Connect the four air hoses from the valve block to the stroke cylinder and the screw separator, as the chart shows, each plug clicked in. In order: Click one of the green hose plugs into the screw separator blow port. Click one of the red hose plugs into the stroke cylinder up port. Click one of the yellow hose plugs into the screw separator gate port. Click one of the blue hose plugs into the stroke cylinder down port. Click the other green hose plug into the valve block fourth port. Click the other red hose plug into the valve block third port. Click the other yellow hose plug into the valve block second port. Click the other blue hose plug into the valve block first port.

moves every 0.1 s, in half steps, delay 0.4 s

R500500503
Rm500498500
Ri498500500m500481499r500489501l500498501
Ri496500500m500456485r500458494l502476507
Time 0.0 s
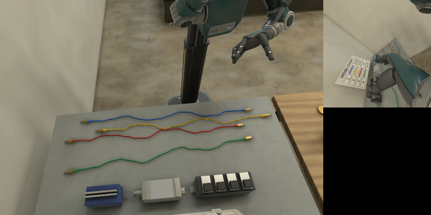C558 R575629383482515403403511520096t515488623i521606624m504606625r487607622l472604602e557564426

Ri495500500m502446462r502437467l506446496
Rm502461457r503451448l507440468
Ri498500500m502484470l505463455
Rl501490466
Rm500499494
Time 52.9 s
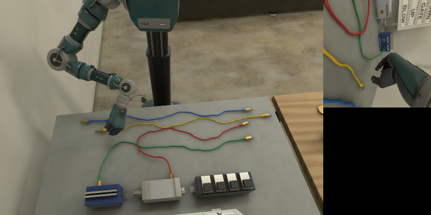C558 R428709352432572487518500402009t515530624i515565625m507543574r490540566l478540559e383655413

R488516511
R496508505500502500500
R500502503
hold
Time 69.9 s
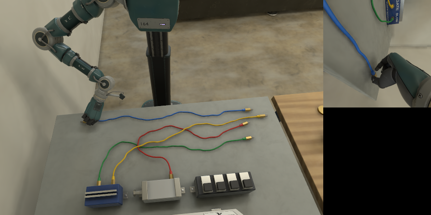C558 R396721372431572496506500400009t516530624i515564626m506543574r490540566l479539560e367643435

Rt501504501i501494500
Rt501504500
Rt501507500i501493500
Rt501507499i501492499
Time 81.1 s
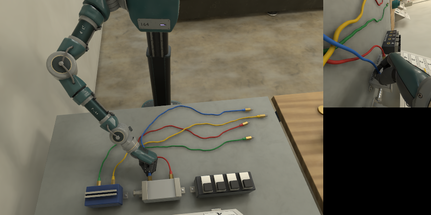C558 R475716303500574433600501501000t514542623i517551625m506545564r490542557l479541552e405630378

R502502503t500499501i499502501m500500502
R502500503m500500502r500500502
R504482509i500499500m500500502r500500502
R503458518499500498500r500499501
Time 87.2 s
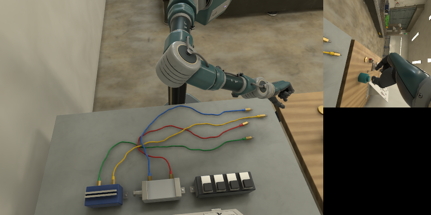C558 R618674363568565466550493586010t515529624i515566626m507544574r490540566l479539560e507600347

R538456531491464472500
R529462526490466473500
R520470517487466475500e505576506
R512480506486468478500e492626516
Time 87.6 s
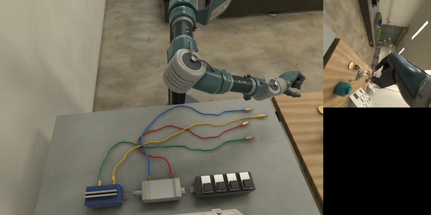C558 R629663370585549481527489596010t515529624i515566626m507544574r490540566l479539560e511606347

R500498490485474486500e495620521
R493510478484478489500e503586520
R487520470482482493500e504570522
R479536461484486499500e501570524
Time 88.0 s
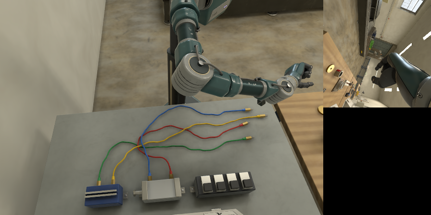C558 R636654376595531502500494600010t515529624i515566626m507544574r490540566l479539560e516612347

R469548451485490506500e497568527
R458560444486494511500e494566529
R448572439489498516500e491562532
R440580440493502520500e489558533
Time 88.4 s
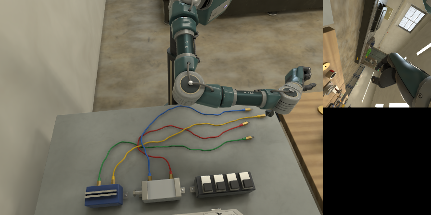C558 R635656372596524515484506598010t515529624i515566626m507544574r490540566l479539560e515633351

R431584444495504524500e488554534
R425586449496504525500e485550533
R420586455499506528500e485544533
R418584463501506529500e485540531
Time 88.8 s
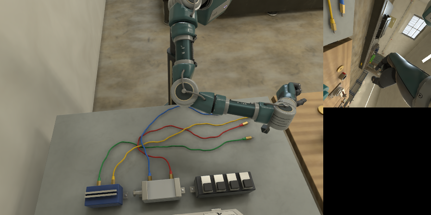C558 R627668361593532517478514597010t515529624i515566626m507544574r490540566l479539560e514646357

R418576473503506528500e486534528
R421568481505506526500e485530526
R428558486505506524500e488524524
R437550492506504518500e491520519
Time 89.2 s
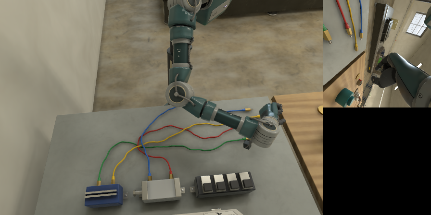C558 R611687349587548514478512597010t515529624i515566626m507544574r490540566l479539560e510656364

R449540495505504516500e493514515
R463528500504504512500e496510511
R478514501502502509500e499504506
R490506503
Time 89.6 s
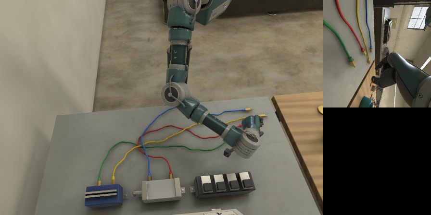C558 R594702344577563512481505598010t515529624i515566626m507544574r490540566l479539560e507663370

hold
hold
hold
hold
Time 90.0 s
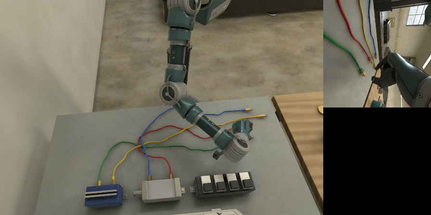C558 R586708343572568513483500599010t515529624i515566626m507544574r490540566l479539560e505665372

hold
R500496503
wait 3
R502516503
R504534505
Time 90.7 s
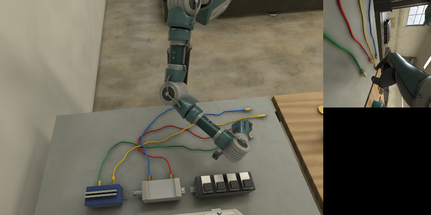C558 R586708343571569512483500599010t515529624i515566626m507544574r490540566l479539560e505665372

R505546504
R505548504
R502542503500500500500
R501534504
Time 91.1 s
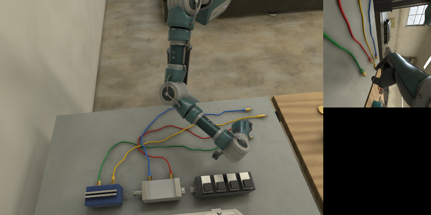C558 R586709343571569512483500599010t515529624i515566626m507544574r490540566l479539560e505665372

R500522503
R500516503
R500508503
Rt501500500
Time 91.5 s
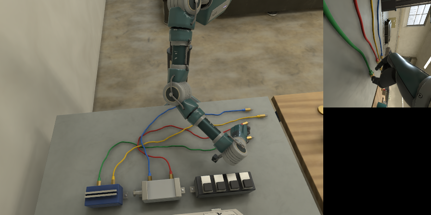C558 R587719343571569513483500598010t515529624i515566626m507544574r490540566l479539560e509667373

Ri500499499
Rt502500500
Ri501498499
R500506503i501497499
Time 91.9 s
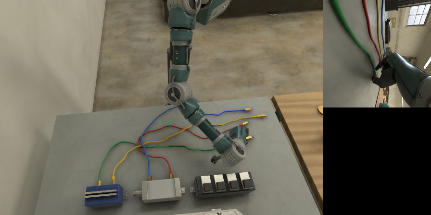C558 R586722343572569513483500598010t514530624i515567626m507544574r490540566l479539560e511667373

R498506501i501496499
R497508500t502504500i501495500
Ri501496500
Ri501494500
Rt501504500i501492499
Rt501505500i501491499
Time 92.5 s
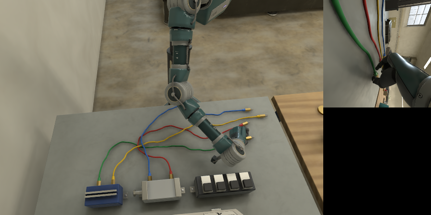C558 R587722343572568513483500599010t514530624i515567625m507544574r490540566l479539560e511667373

Ri501490499
Rt502505500i502489499
Rt502505500i502488499
Rt501505500i502487498
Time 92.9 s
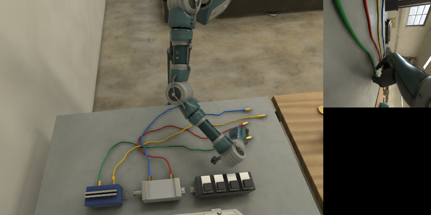C558 R586722342572568513483499598008t514532624i514568627m507544574r490540566l479539560e511667373

Rt501506500i502485498
Rt501505498i502485496
Rt502509496i503480494m500500497r500501498l500500498
Rt502513494i504476491r500500497l501500497
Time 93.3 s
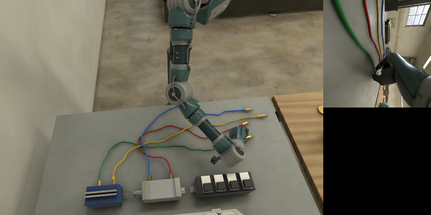C558 R586722343572568513483499598002t514537625i515566628m507544574r490540566l479539560e511667373

Rm500500497r500500497
Ri504476492m500500497r500500497l501501497
Rm500500497r500500497
Rm500500497r500500497l500500498
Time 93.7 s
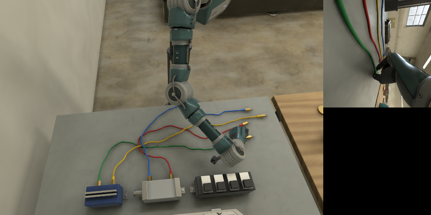C558 R586722343572568514482499598000t514540624i515564628m507544573r490540565l479539559e511667373

Rt501511496m500500497r500500497l500500498
hold
R499506498t502513495i505474490m500500497r500501498l500501498
R499496498t502517493i506470488m500500497l500501498
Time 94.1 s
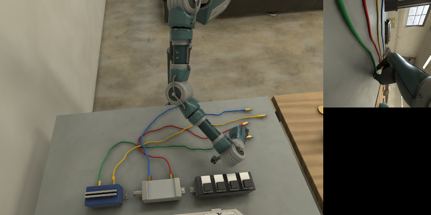C558 R586722343572568514482499598000t515541623i515563627m507544569r490540561l479540555e511667373

R496486498497502502500t502518493i505470488r499501498
R492478499498506501500m500501498r499501499l500501499
R488466501500512500500t503515495i504480493r499501499l500501499
R478454501500522500500t502510497i502487496r500501499
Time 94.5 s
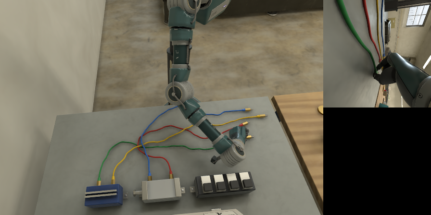C558 R586722343572568514482499598000t515541623i516563628m507544566r491540558l479540553e511667373

R466446498498532501500t502513495i502486495r500501499e425504523
R455452493500536500500t503516494i502484494r500501499
R448466491500538500500t503518493i503482493
R450482490500538500500t503520492i503480492
